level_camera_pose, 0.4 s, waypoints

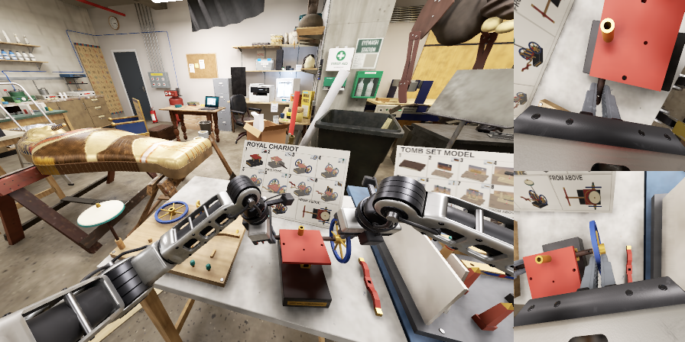R 240 367 316, 2 90 43, 100 -1 -4, 7. L 44 416 348, 35 92 19, -3 22 -98, 11. Base. Camera 489, 0 49 87, 100 0 0
R560592329502590543600499496007 L511604337535592519497522402011 B500500500

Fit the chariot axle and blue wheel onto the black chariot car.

R557592329502590543600499496000 L511604337535592519497522402000
